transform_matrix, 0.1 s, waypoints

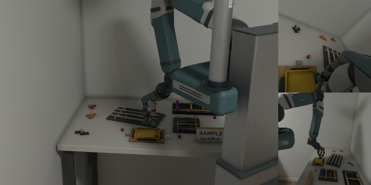R 410 103 79, 0 6 -100, 99 15 1, 3, tips 15 36 125, 21 51 126, 4 56 125. Camera -823 923 768, 79 -50 -36, -53 -85 0
matrix: -0.153 0.988 -0.003 0.410 0.986 0.153 0.064 0.103 0.063 0.007 -0.998 0.079; gripper: 0.003; thumb: 0.015 0.036 0.125; index: 0.021 0.051 0.126; middle: 0.004 0.056 0.125

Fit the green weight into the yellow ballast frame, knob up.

matrix: -0.125 0.992 -0.005 0.404 0.991 0.125 0.056 0.084 0.056 0.002 -0.998 0.063; gripper: 0.000; thumb: 0.016 0.041 0.123; index: 0.021 0.051 0.124; middle: 0.004 0.053 0.124
